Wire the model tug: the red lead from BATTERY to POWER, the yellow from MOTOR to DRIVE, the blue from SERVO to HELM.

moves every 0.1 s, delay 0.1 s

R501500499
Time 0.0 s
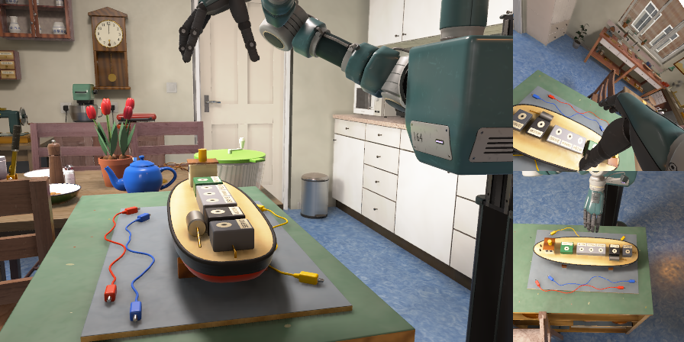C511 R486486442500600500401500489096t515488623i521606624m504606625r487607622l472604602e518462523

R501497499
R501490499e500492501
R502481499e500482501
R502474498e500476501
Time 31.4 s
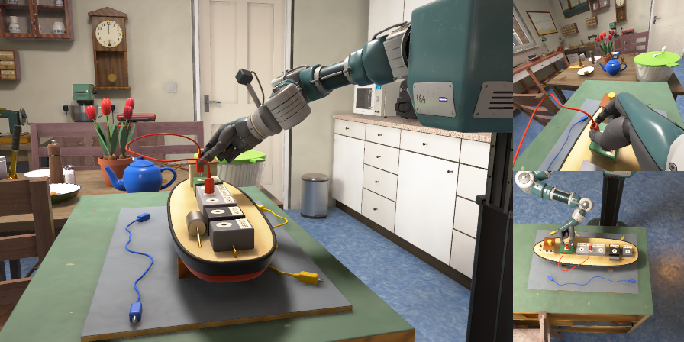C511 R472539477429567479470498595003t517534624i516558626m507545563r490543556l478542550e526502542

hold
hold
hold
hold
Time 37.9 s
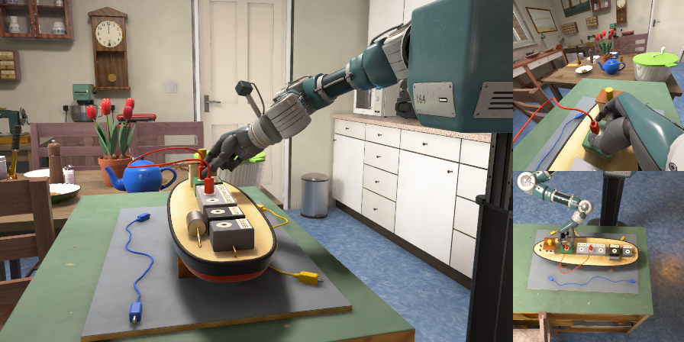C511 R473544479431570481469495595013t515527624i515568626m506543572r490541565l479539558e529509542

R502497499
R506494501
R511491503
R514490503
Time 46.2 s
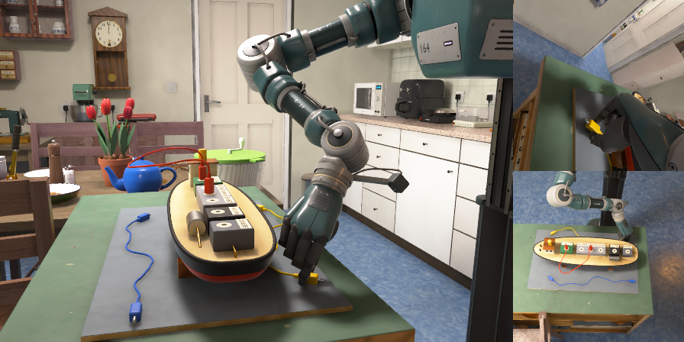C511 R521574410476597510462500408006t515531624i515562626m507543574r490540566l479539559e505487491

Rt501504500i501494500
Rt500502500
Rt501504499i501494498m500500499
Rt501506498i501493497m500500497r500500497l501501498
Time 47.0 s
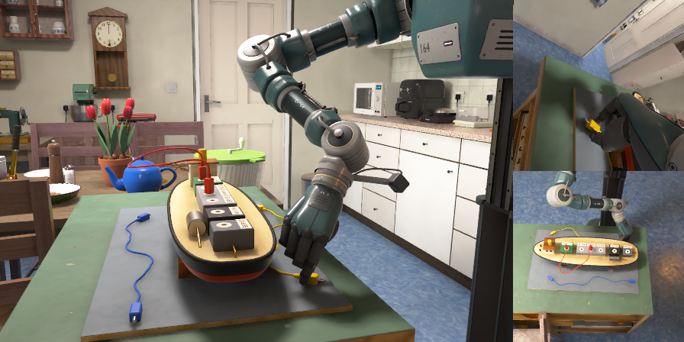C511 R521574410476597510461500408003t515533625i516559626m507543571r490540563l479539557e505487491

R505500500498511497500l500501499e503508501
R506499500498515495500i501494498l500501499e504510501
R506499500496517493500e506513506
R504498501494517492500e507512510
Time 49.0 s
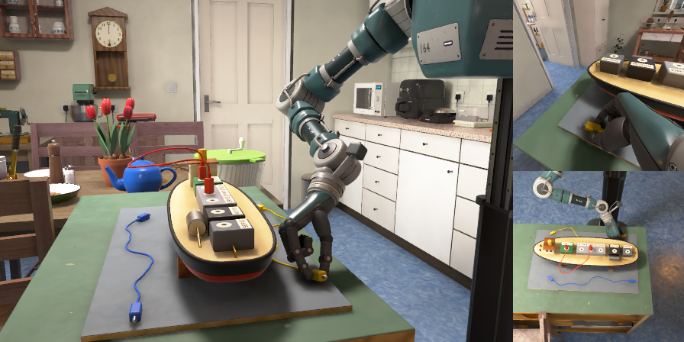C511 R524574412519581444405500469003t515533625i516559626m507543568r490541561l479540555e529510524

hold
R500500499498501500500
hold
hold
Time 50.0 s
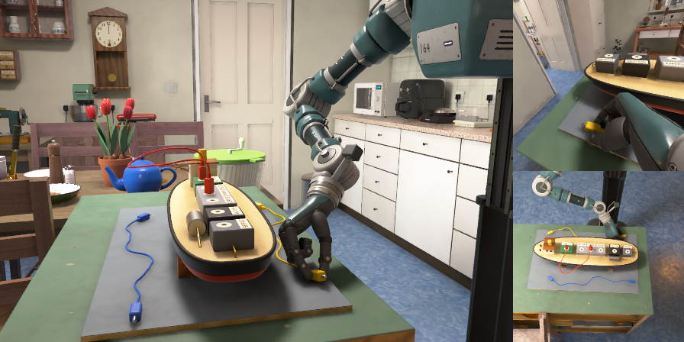C511 R524574412519577438404500471003t515533625i516559626m507543568r490541561l479540555e534512527

R504490500504498505500t502515495i502486495m500500497r500501497l500501498e492493499
R505483501508496509500m500500497l500501498
R506478501511494512500
R503474502512493514500m500501498r499501498
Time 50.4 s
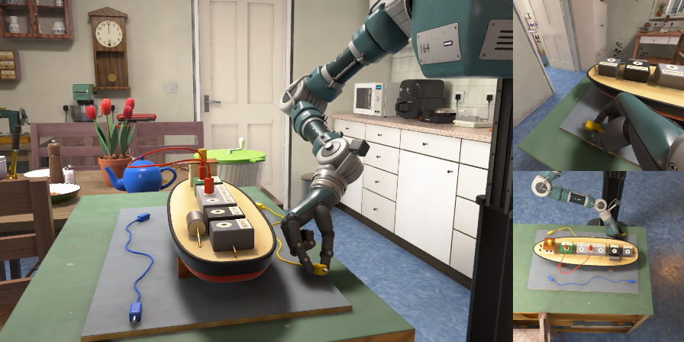C511 R525570413515581443405495468002t515534624i516559626m507544565r490542558l478541552e531509526

R500473504513493514500t502516495i503484495
R496473505513494515500t502518494i503481493e481482492
R494475504513494515500t503521492i504478491e480481491
R492476504513493514500t503524491i505476490e482481491
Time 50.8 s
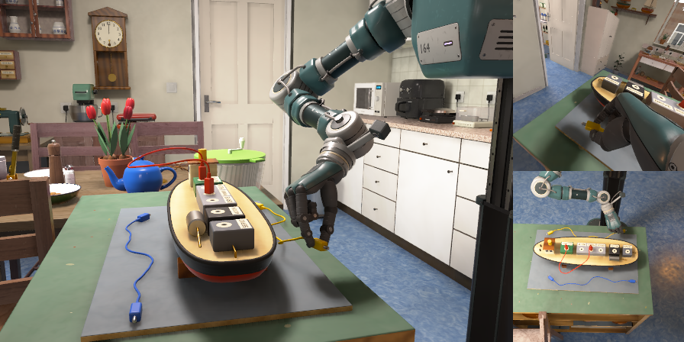C511 R525560415503591460411484458002t515534624i516559626m507545563r490543556l478541551e524503523

R491477505513493514500t503526489i505473488e483481492
R489478505512493514500t504529487i506471486e484480492
R488479505512493514500e486480492
R487480505513493515500e486479492
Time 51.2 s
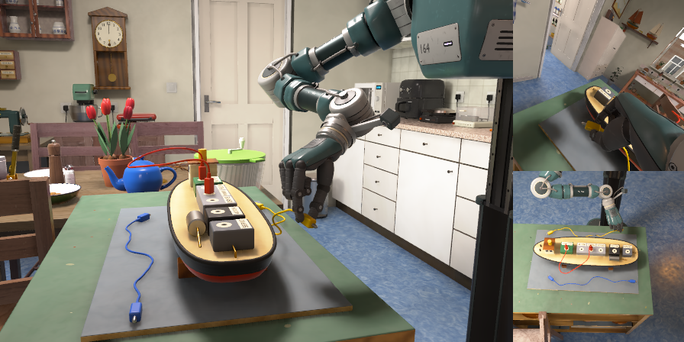C511 R520551418487596476420475446002t515535624i516558626m507545563r490543556l478541551e517496520

R486481505513494515500t503528488l500500499e487480492
R485482505513494515500t503525490i505474488e487479493
R485483506513493514500t501517494i503482493m500500499e489478495
R484484506513493514500t501513496i502485495e490477496
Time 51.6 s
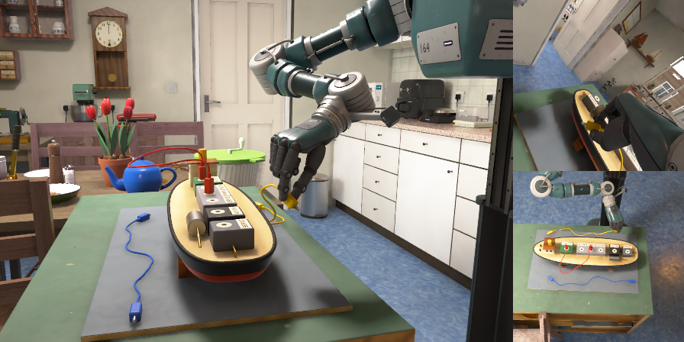C511 R513543421468594491431470434002t515535624i516558626m507545563r490543556l478542551e511488516

R484484506513493514500e492478495
R483485506512493515500e493478497
R483486506512493515500
R482487506513494515500
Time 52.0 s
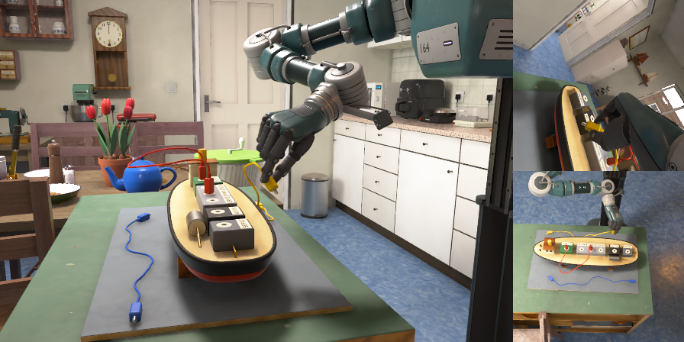C511 R505536424450587503444471422003t515534624i516558626m507545562r490543556l478541550e508479514

R481487506513494514500
R480488507513494514500
R480490507513493515500e497479501
R480492507513493515500e497480502
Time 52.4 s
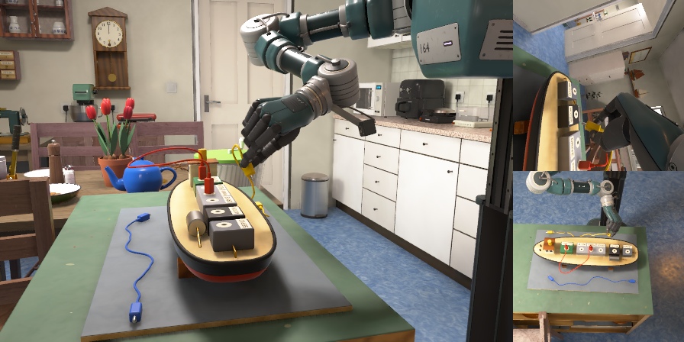C511 R497530428434574512457476413003t515534624i516558626m507545562r490543556l478541550e506471514

R480493507512493514500e499482502
R479497507512493514500e501489504
R480502507512494514500e504504510
R485510506511494513500e506516512
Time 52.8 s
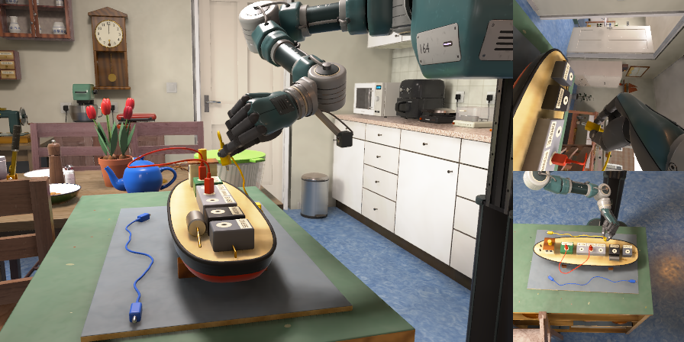C511 R487527431419556516470484406003t515534624i516558626m507545562r490543556l478541550e505464514

R490517505509495511500t501516495i503484494m500500501e508525511
R496522502506497507500t501515495i503485494e508528508
R500525500503499503500i503485495e509531506
R502520499
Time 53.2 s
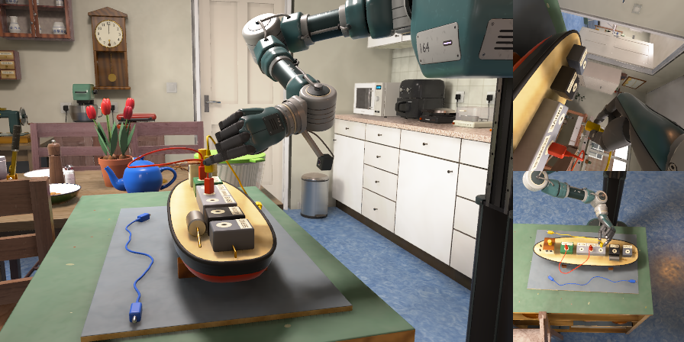C511 R482532433411541517479493403003t515534624i516558626m507545563r490543556l478541550e508473518

R502513499
R502506499
hold
hold
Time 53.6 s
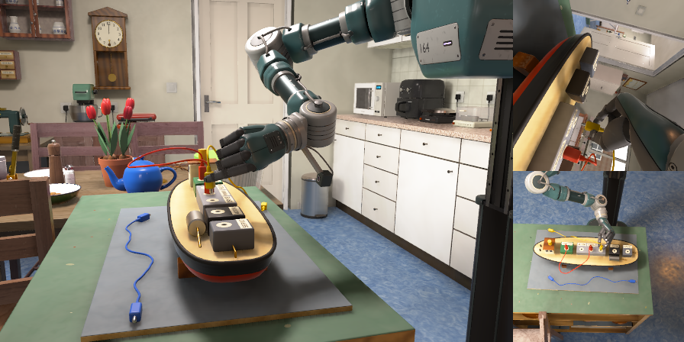C511 R482539433410541517479493403003t515534624i517558626m507545563r490543556l478541550e509479518

R501500499
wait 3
R503501500499500502500
R504503501498500504500
R504505501498500505500
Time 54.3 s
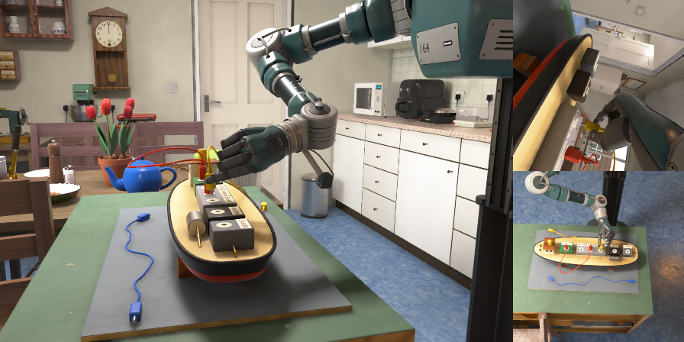C511 R482539434410540516479492403003t515534624i517558626m507545563r490543556l478541550e510480518

R502504501498500504500e507513505
R502504500e508513507
R501504500e507510507
R501504500500500501500
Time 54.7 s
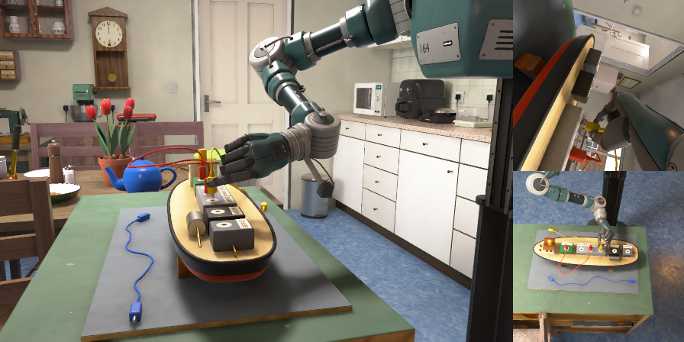C511 R483541434408536515479489403003t515534624i517558626m507545563r490543556l478541550e512485520

R501504499
Rt502514495
hold
Rt504515495i502483493
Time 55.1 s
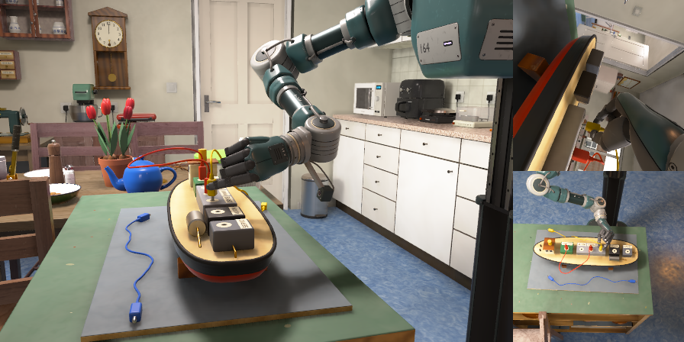C511 R483542434408535515479489403002t514534624i517559626m507545563r490543556l478541550e513487520

Rt504518494i502481492
Rt505521493i503478491
Rt505524491i504476489
Rt504517495i503484494m500500499
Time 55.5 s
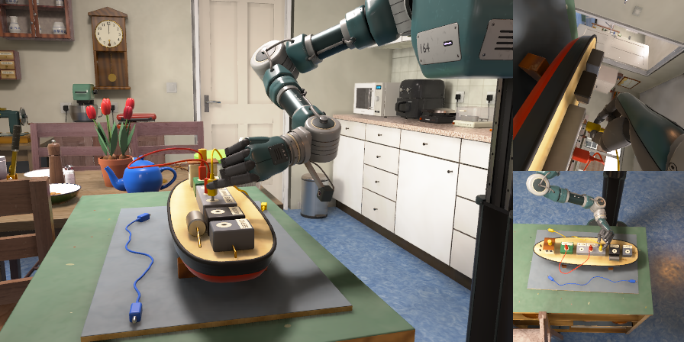C511 R483542434408536515479489403002t514534624i516558626m507545563r490543556l478541550e513487520

R501501499t504520493i503480492
R501503500t504518494i503482493
R502505500t505520493i504480492
R502506501t505523492i504478491
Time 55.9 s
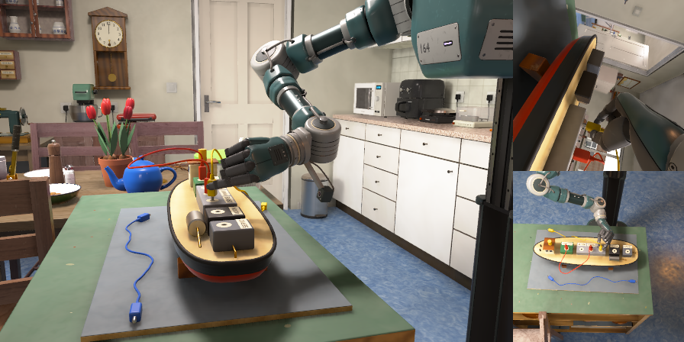C511 R483543434408535515480489403003t514534624i516558626m507545562r490543556l478541550e513487520

R501506501t505525490i505475489
R501505501t505527488i502472486
R501502500t507528488i504470485
R501499499i506471486
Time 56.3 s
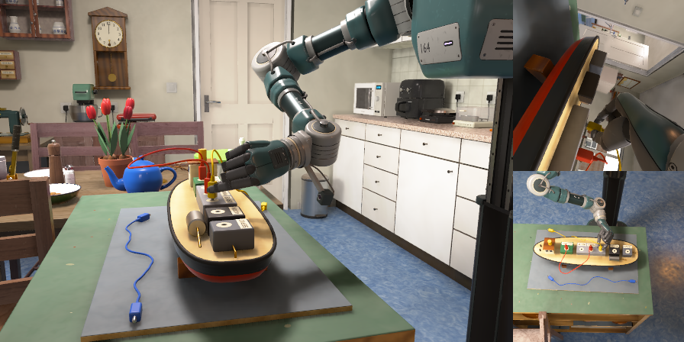C511 R483544435408535515480488403001t513535624i516558626m507545562r490543556l478541550e513488520

R500498499
hold
R501499499
hold
